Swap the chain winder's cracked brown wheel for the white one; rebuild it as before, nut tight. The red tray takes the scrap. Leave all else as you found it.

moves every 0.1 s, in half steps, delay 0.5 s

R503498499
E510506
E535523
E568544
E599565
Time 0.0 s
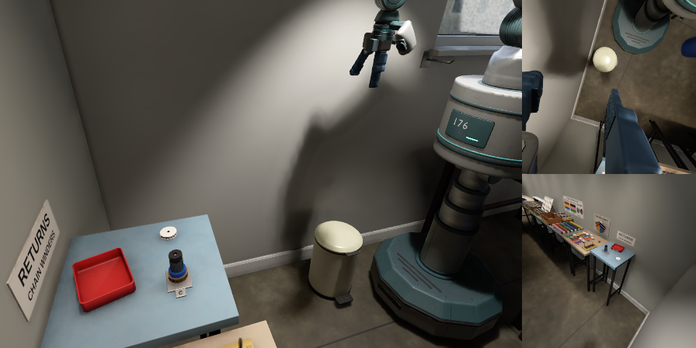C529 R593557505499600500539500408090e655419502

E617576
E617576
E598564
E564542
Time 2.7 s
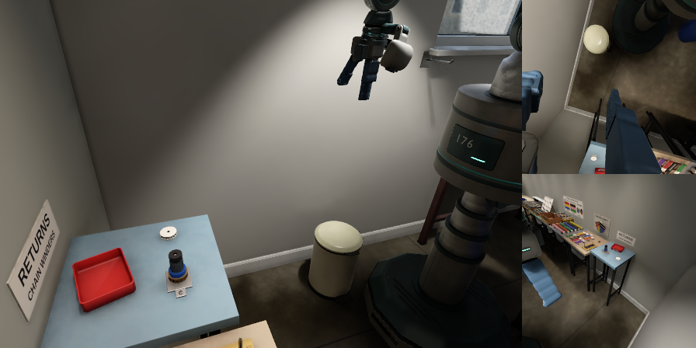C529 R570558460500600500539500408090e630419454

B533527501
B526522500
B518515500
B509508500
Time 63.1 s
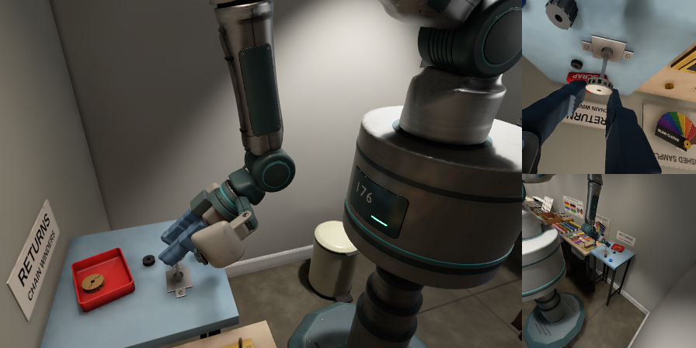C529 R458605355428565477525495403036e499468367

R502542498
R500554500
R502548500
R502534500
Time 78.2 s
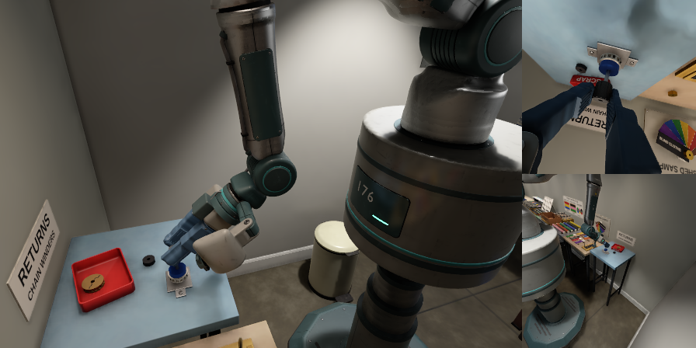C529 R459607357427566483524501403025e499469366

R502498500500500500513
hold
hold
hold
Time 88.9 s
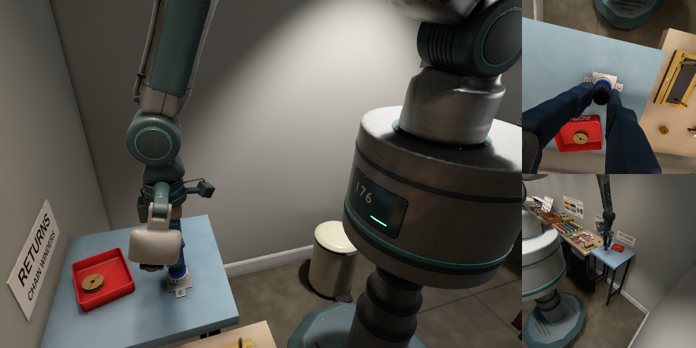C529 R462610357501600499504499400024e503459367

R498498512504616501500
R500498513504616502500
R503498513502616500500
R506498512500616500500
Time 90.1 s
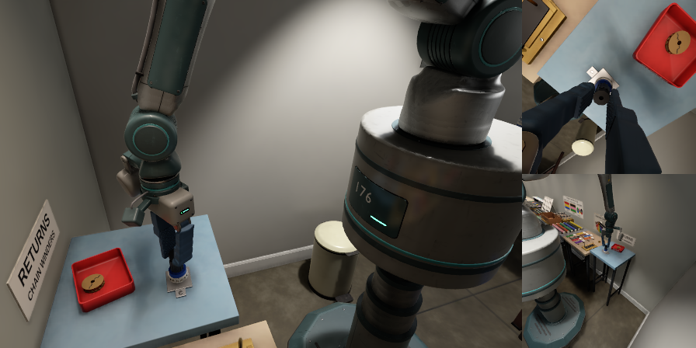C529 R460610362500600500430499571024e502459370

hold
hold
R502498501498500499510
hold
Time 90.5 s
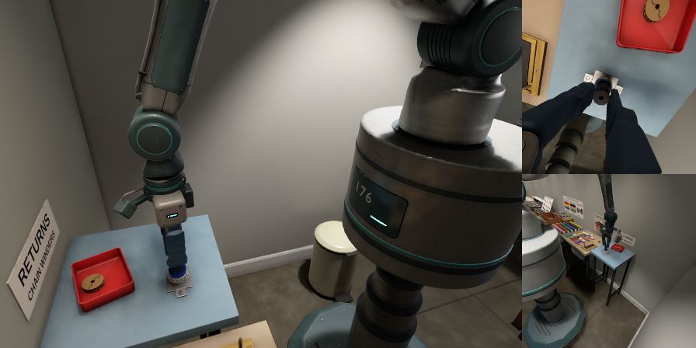C529 R460610363500600500459499591024e503459371

hold
hold
R501498498500496500500
R498498499500474500500
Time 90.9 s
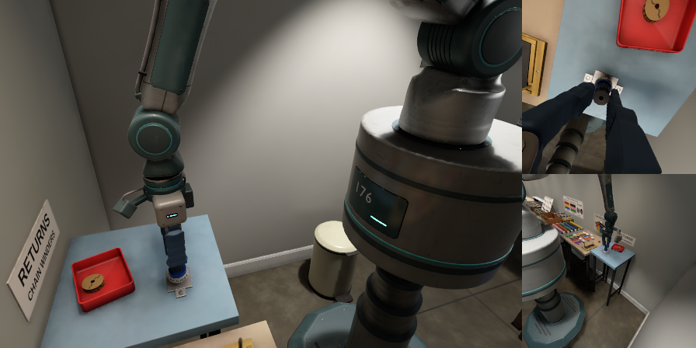C529 R460610363500600500459500591024e502459371

R494498499500446500500
R491498495500416500500
R492498490500396500500
R496500487500386500500
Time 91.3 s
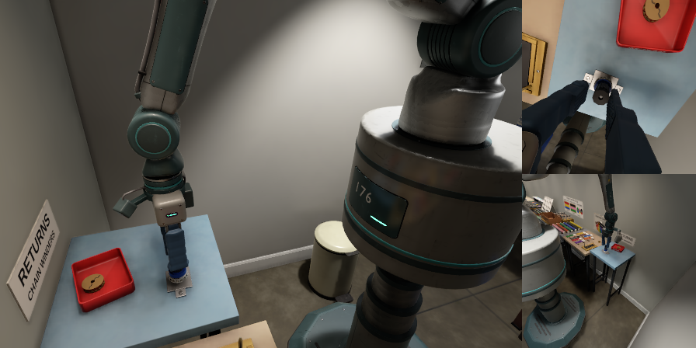C529 R460610363500600500459500591034e502459371

R498500487498382501500
R501500487498382501500
R504498485498384500500
R507498486500384500500
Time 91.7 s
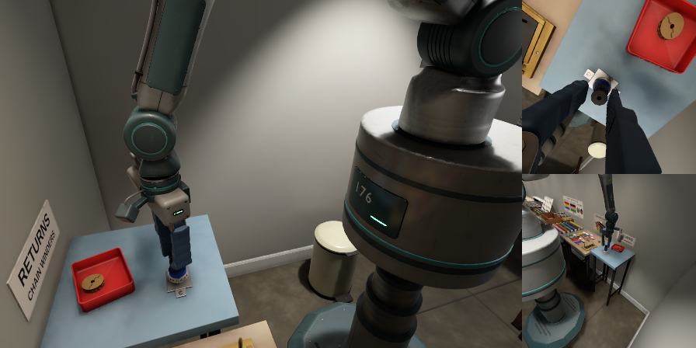C529 R459610362500600500423500564034e502460370

R509498488500384500500
R512498490498384499500
R513498490498384499500
R515498493499384498500
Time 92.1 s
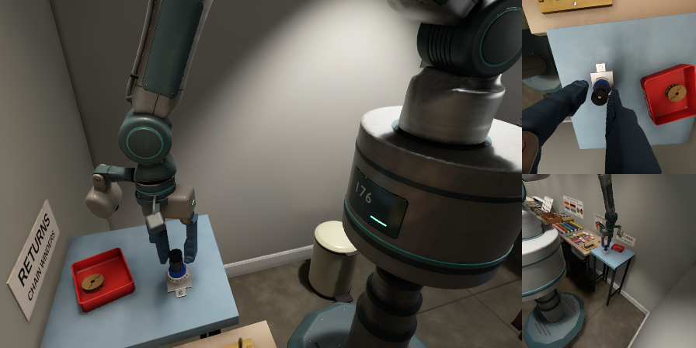C529 R458610360500600500401500484034e502461369

R516498496499384498500
R517496502498386500500
R516496503498386500500
R513496506498388500500
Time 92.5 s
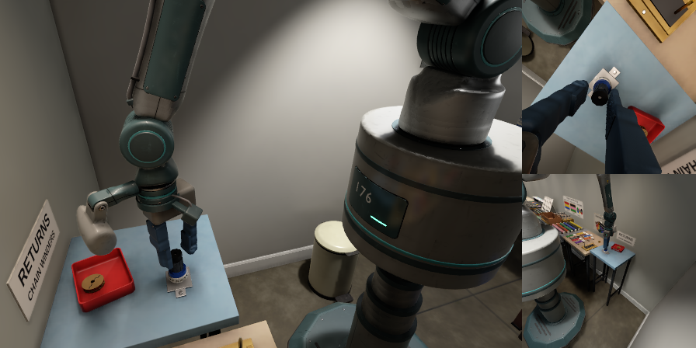C529 R459610357500600500437500422034e502460367

R512498509500388500500
R511498512500388500500
R510498513500388500500
R508498512499390498500
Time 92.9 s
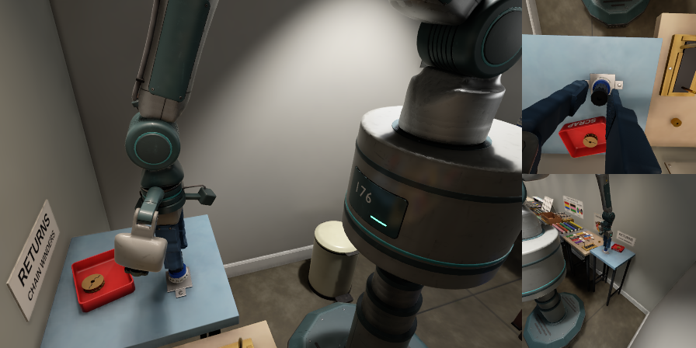C529 R462611356500600500516500401034e503459366

R505498513499390498500
R501498514500390500500
R498498514500388500500
R496498511500388500500
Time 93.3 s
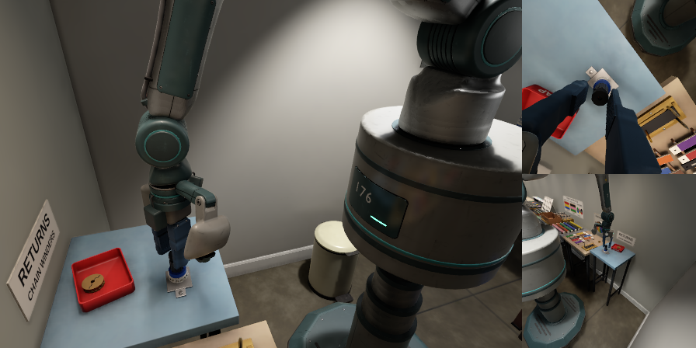C529 R465610358500600500588500453034e504458368

R493498510500390500500
R491498509500390500500
R490496507500392500500
R489496502500406500500
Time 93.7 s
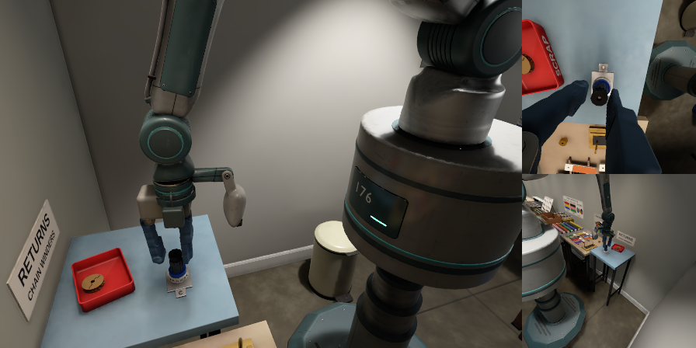C529 R465610361500600500595500531034e503458370

R493498498500426500478
R497498496500458500500
R500498498500484502500
hold
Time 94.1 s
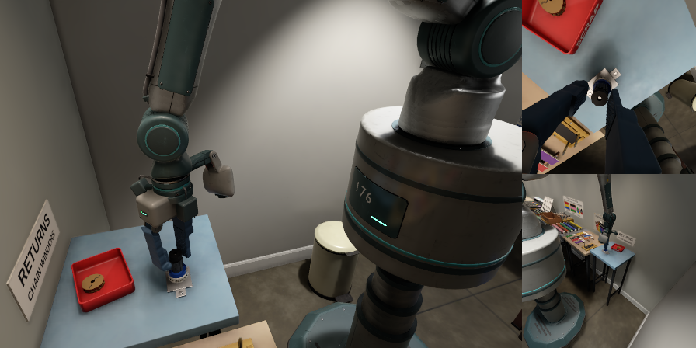C529 R464610363500600500552500585034e503459371

R502496500498506500500
R504496500498528500500
R508496500500556502500
R510496497500584502500
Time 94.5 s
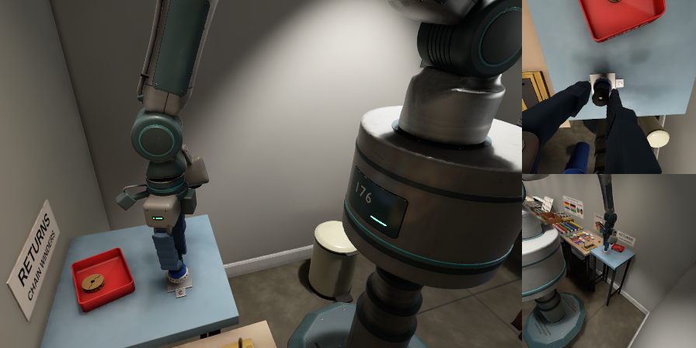C529 R462611363501600500500500600024e502459371

R511496496500602500500
R510496494500610500500
R509496492498610501500
R507496490499610501500
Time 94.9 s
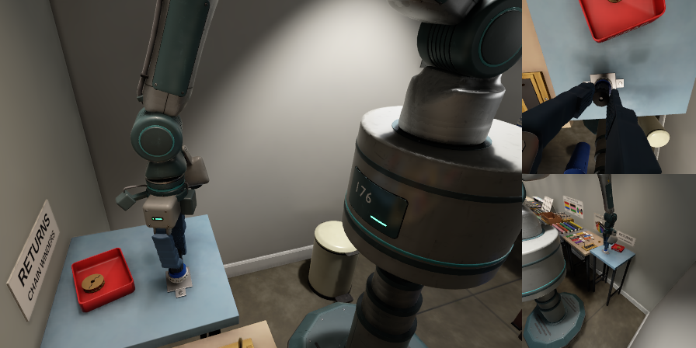C529 R462611363501600500508500600024e502459371

R505496489500612500500
R503496488499612502500
R500496488500612502500
R498496488500612502500
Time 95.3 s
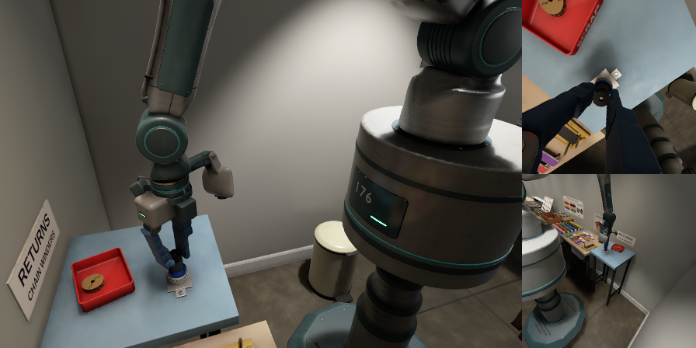C529 R464611362500600501569499572024e503459370

R496496489500612502500
R494496492501612502500
R493496493501612502500
R491496495503612503500
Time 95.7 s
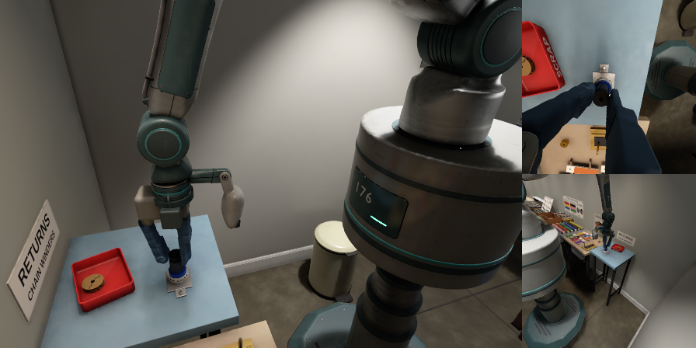C529 R465611360501600500599499490024e503459368

R490496497503612502500
R490496499504612501500
R490496503504614503500
R490496505504616502500
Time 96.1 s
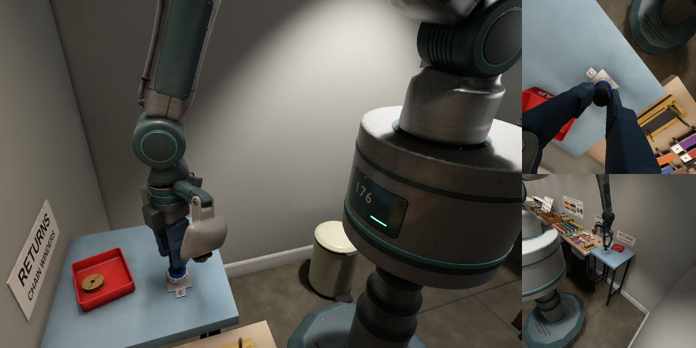C529 R464611358501600499561499420024e503459367

R490496507504616501500
R493496508503614501500
R493496511503614500500
R496496512503616500500
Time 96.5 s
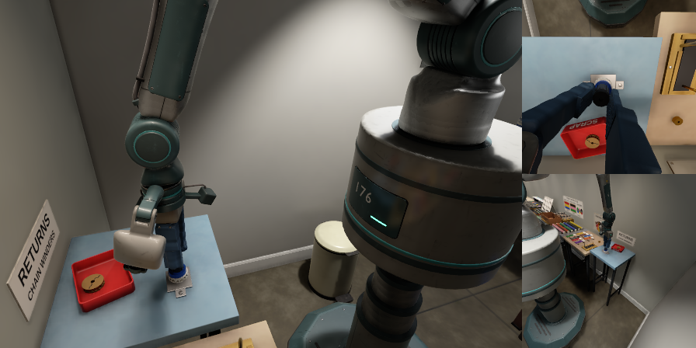C529 R461611357501600499483499401024e503460368

R498496513503616499500
R501496513502616499500
R504498512502616498500
R508498511502616498500
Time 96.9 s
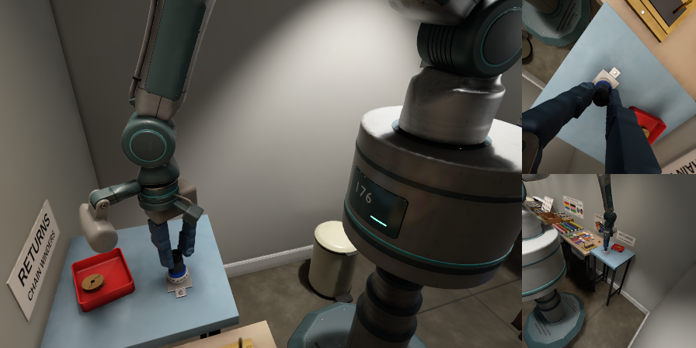C529 R459611358500600499421499438024e502461368

R508498510501612497500
R510498508502596499500
R509496506501576499500
R506496502501544498500
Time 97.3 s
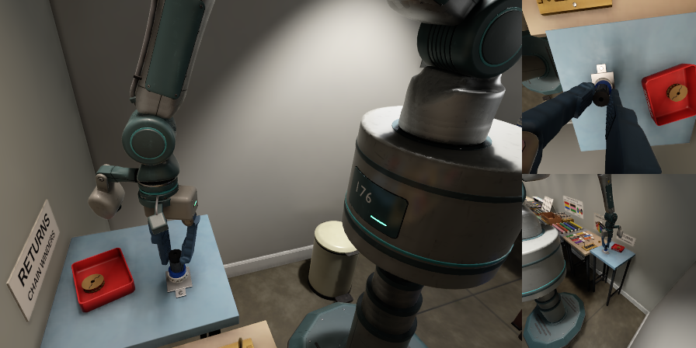C529 R459611361499600499404499528024e502460370

hold
hold
hold
hold
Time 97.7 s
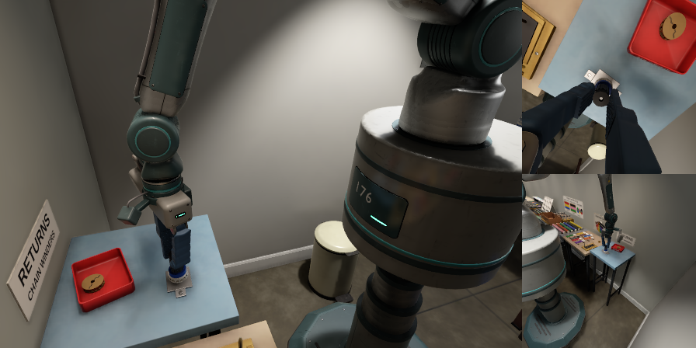C529 R460611363499600500448500585024e502460371

R502496501500500500510
hold
hold
R503498499
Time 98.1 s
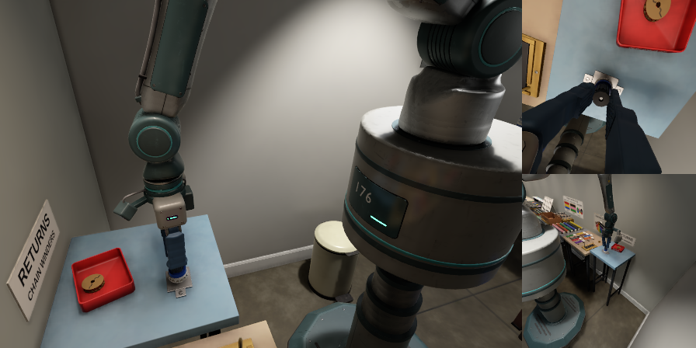C529 R460611363500600500459500591024e502460371

R503498499500496500500
R498498499500472500500
R494498499500444500500
R493498496498416499500
R493498493498396499500
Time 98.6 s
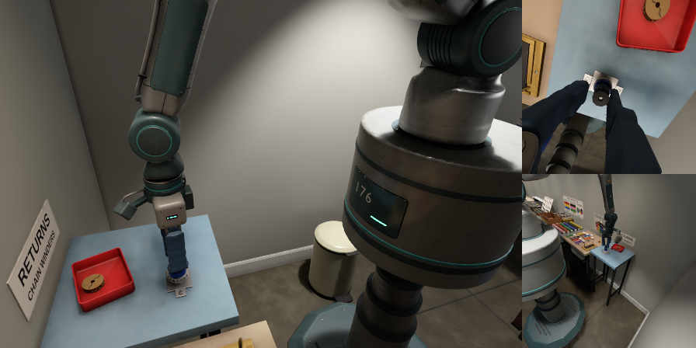C529 R460611363500600500460500591034e502460371

R496498487500386500500
R497498485500384500500
R500496485498384501500
R504496487498384500500
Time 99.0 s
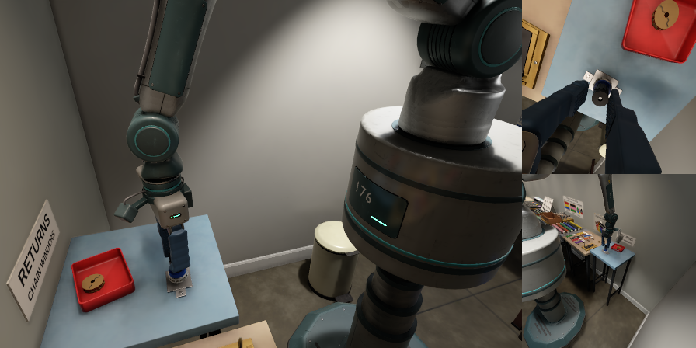C529 R459611363500600500442500582034e502460371

R507496486498384500500
R509498488500382500500
R510498489500382500500
R513498490498384499500
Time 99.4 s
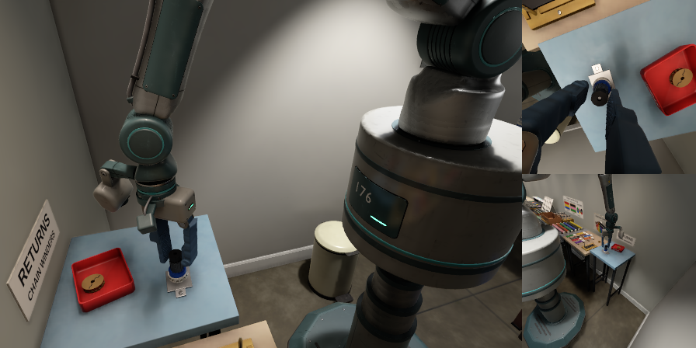C529 R458611361500600500401500516034e502461369

R515498493499386498500
R517498498497386499500
R517498502498386501500
R516496503498386500500
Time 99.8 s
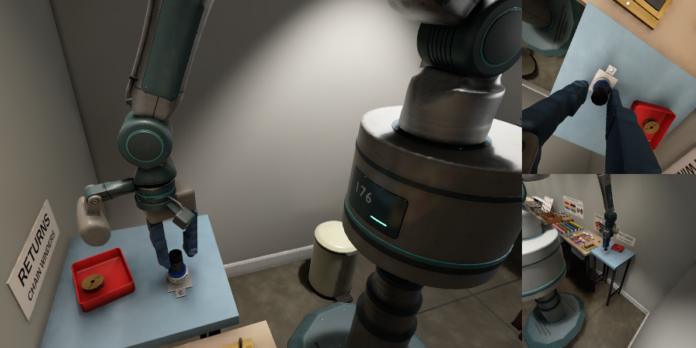C529 R459611358500600500423500437034e502461368

R515496505500386500500
R514498508500388500500
R510498511500388500500
R507498513499388499500
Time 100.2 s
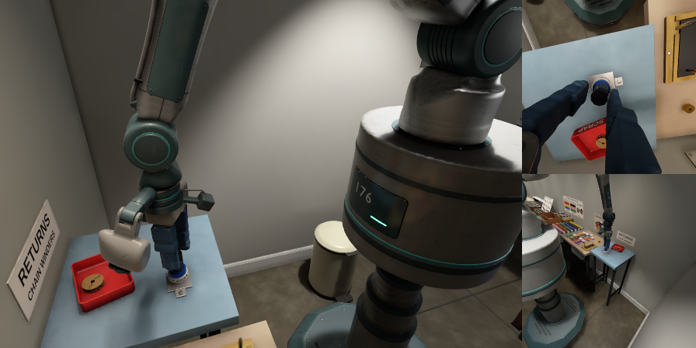C529 R462611356500600500506500400034e503460367

R506498513499390498500
R505498513500390500500
R501496514500390500500
R498496514500390500500
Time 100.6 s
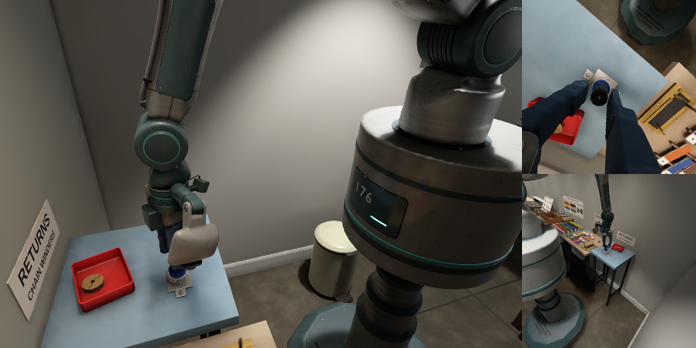C529 R464611357500600500570500429034e504459367

R495498513500390500500
R493498510500388500500
R491498509500388500500
R490498507500392500500
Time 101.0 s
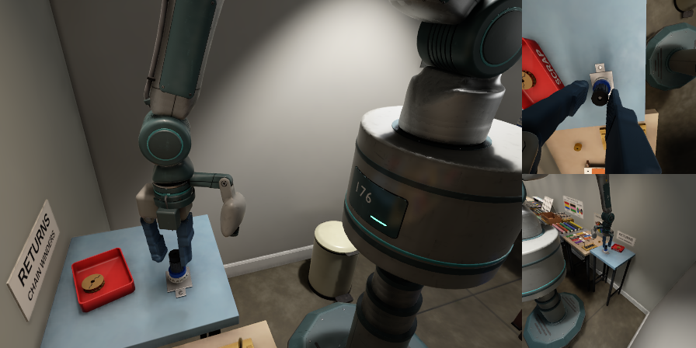C529 R465611360500600500599500511034e503458369

R492498502500406500500
R493496498500426500478
R497496496500458500500
R500498498500484502500
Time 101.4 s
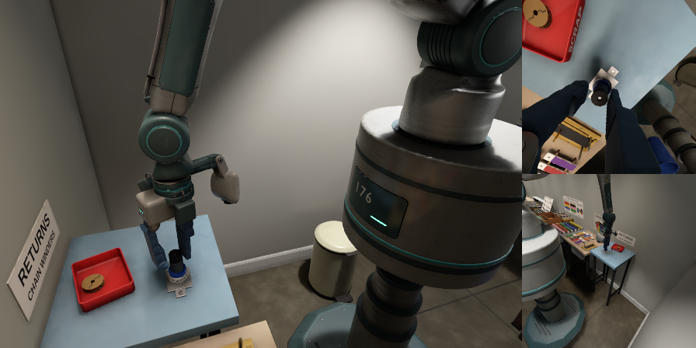C529 R464611363500600500561500580034e503459371

hold
R502498500500506500500
R506498500498528500500
R508498500498556500500
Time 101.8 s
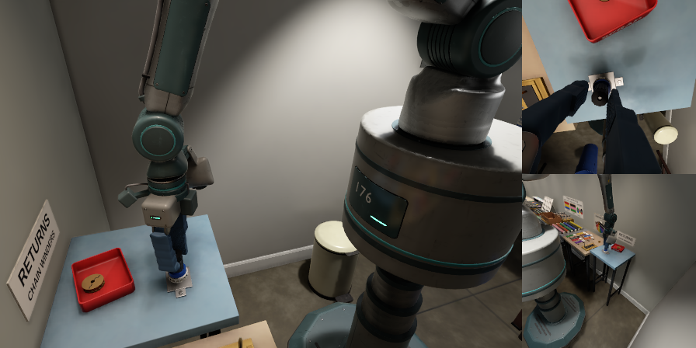C529 R462611363501600500503500600028e502459371

R510498497500584500500
R511498496500602500500
R512498493500610500500
R511498491500610500500
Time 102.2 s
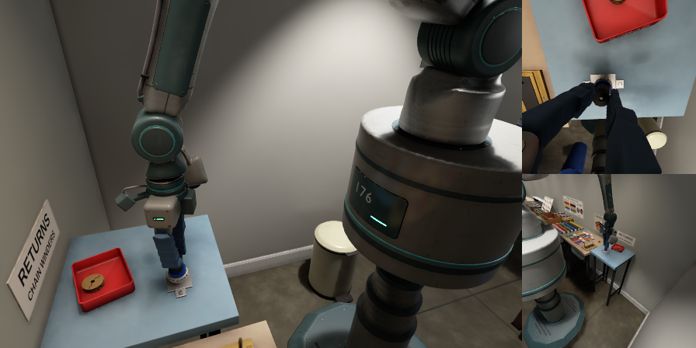C529 R462611363500600501501499600023e502459371

R509498489501610501500
R506498487502612501500
R503498488499612502500
R500498488500610502500
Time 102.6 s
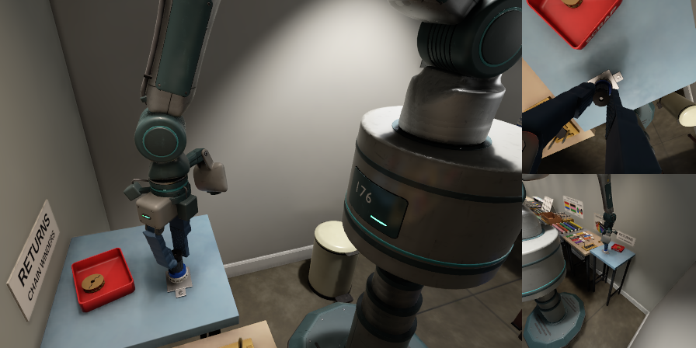C529 R463611363500600500562500579023e503459370

R498498488500610502500
R496498489500612502500
R493498490501612502500
R491498491501612502500
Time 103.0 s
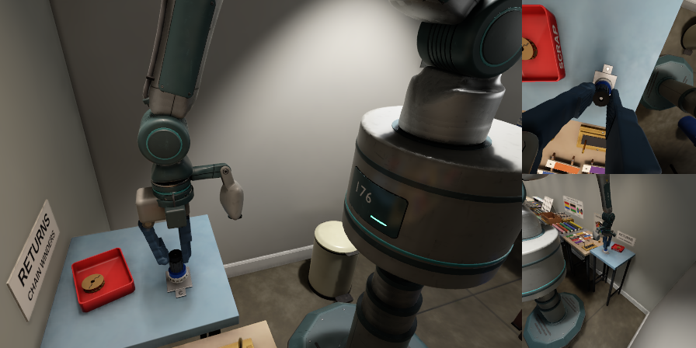C529 R465611360500600501600499510023e503459368

R490498493500612503500
R489498495502612504500
R488498498503614503500
R488498500504614503500
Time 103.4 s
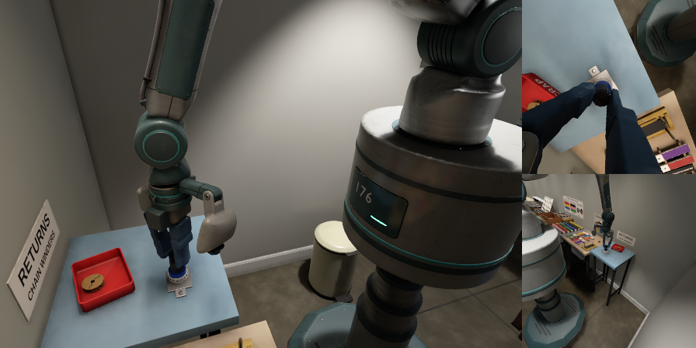C529 R464611358501600500576499435023e503459367

R488498505504614502500
R490498507502616501500
R491498509503616501500
R493498511504616499500
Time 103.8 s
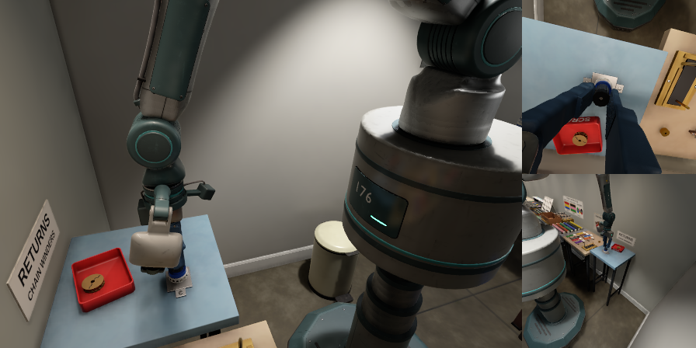C529 R462611357501600499514499401023e503460367

R496498512504616501500
R498498513504616500500
R501498513502616499500
R504498512502616498500
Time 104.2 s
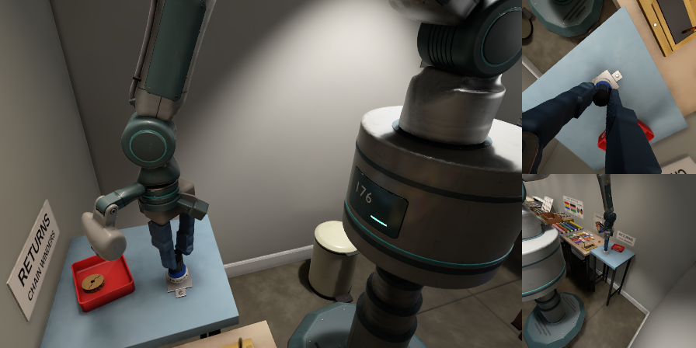C529 R460611358500600499436499423023e502461368

R506498511502616498500
R508498510502612499500
R510498508502596499500
R509498506501576499500
